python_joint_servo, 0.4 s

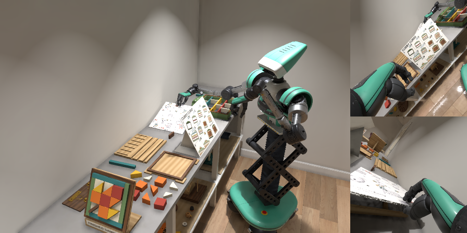R joints 37 45 39 37 80 -81 -88, 513 -616 102, 53 25 -81, 74 34 58, 10, tips 15 28 124, 23 51 125, 7 56 125, -10 43 56, -22 42 51. L joints 70 52 -20 103 94 -105 -13, 450 245 389, 0 0 -100, -54 84 0, 18, tips 15 -31 125, 24 -64 125, 7 -64 125, -10 -40 66, -21 -39 59. Torso joints 271. Base. Camera 1220 1552 1089, -26 -86 -43, -96 29 0
right.servo_j([0.647, 0.777, 0.681, 0.642, 1.404, -1.415, -1.541])
right.gripper.move(0.010)
right.move_thumb(0.015, 0.028, 0.124)
right.move_index(0.023, 0.051, 0.125)
right.move_middle(0.007, 0.056, 0.125)
right.move_ring(-0.010, 0.043, 0.056)
right.move_little(-0.022, 0.042, 0.051)
left.servo_j([1.221, 0.902, -0.344, 1.797, 1.636, -1.840, -0.231])
left.gripper.move(0.018)
left.move_thumb(0.015, -0.031, 0.125)
left.move_index(0.024, -0.064, 0.125)
left.move_middle(0.007, -0.064, 0.125)
left.move_ring(-0.010, -0.040, 0.066)
left.move_little(-0.021, -0.039, 0.059)
torso.move(0.271)
base.move(0.000, 0.000, 0.000)

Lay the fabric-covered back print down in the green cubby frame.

right.servo_j([0.614, 0.758, 0.681, 0.727, 1.395, -1.407, -1.521])
right.gripper.move(0.001)
right.move_thumb(0.016, 0.041, 0.121)
right.move_index(0.023, 0.048, 0.123)
right.move_middle(0.006, 0.047, 0.122)
right.move_little(-0.022, 0.041, 0.051)
left.servo_j([1.225, 0.901, -0.345, 1.795, 1.637, -1.842, -0.231])
